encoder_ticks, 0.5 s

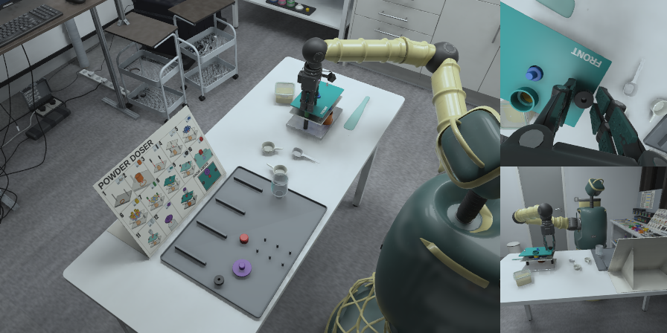R joints 119 64 77 109 -74 -98 -146, 664 -364 146, 0 0 -100, -18 98 0, 35. Torso joints 386. Base. Camera 160 798 1185, 37 -55 -75, -84 -55 -1
3400,2774,2919,3288,1205,934,390,35,386,0,0,2048

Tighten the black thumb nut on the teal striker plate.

3398,2776,2920,3290,1204,936,591,18,386,0,0,2048
